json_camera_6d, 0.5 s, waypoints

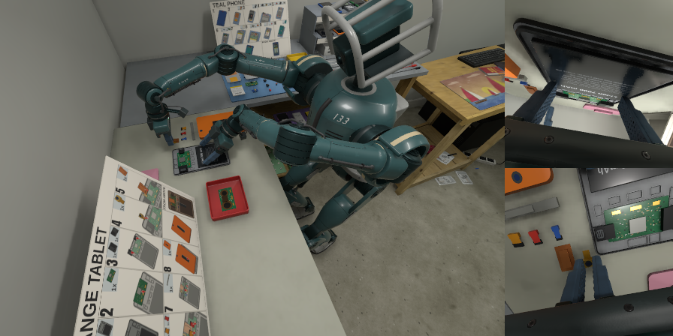R -313 -104 872, 1 60 80, 26 77 -59, 12. L -178 -60 860, -72 57 41, 26 76 -59, 86. Base. Camera 1516, -1 -61 -79
{"right": {"position": [-0.313, -0.104, 0.872], "rotation": [0.966, -0.213, 0.148, 0.259, 0.768, -0.586], "gripper": 0.012}, "left": {"position": [-0.178, -0.060, 0.860], "rotation": [0.648, 0.317, 0.692, 0.261, 0.762, -0.593], "gripper": 0.086}, "base": [0.000, 0.000, 0.000]}

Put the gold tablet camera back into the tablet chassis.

{"right": {"position": [-0.285, -0.024, 0.821], "rotation": [0.966, -0.215, 0.146, 0.260, 0.760, -0.596], "gripper": 0.000}, "left": {"position": [-0.178, -0.055, 0.867], "rotation": [0.663, 0.313, 0.680, 0.260, 0.756, -0.601], "gripper": 0.086}, "base": [0.000, 0.000, -0.001]}
